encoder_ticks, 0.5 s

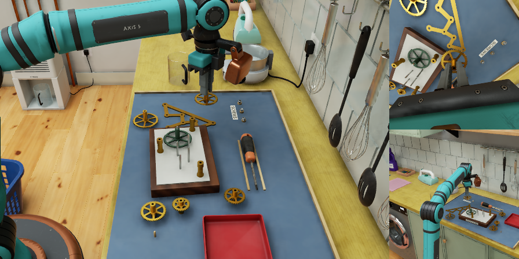R joints -16 9 78 0 92 54, 723 184 152, 0 0 -100, 62 79 0, 12. Camera 654 -714 694, 3 79 -61, 100 -4 1
1870,2151,2941,2045,3100,2658,12

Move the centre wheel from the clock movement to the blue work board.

1804,2217,2910,2048,3063,2724,9
